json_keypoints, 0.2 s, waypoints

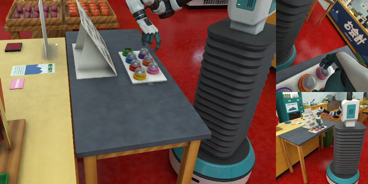R 386 -314 933, 0 0 -100, 1 100 0, 62, tips 15 8 124, 24 85 125, 7 85 125, -10 40 66, -22 39 60. Base. Camera 1381 441 1463, -65 -53 -55, -66 75 5
{"arm": {"points": [386.4, -313.4, 1053.1, 385.7, -354.6, 933.2, 386.4, -272.7, 933.1], "thumb": [14.8, 8.3, 124.3], "index": [24.0, 85.2, 125.4], "middle": [6.6, 85.4, 125.2], "ring": [-9.8, 39.9, 66.3], "little": [-21.7, 39.3, 59.7]}, "base": [0.0, 0.0, 0.000]}

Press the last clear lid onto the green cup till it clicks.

{"arm": {"points": [386.3, -313.8, 1052.6, 385.5, -354.9, 932.7, 386.2, -273.1, 932.5], "thumb": [14.9, 8.2, 124.3], "index": [24.0, 85.4, 125.4], "middle": [6.5, 85.6, 125.2], "ring": [-9.8, 39.8, 66.3], "little": [-21.6, 39.3, 59.8]}}
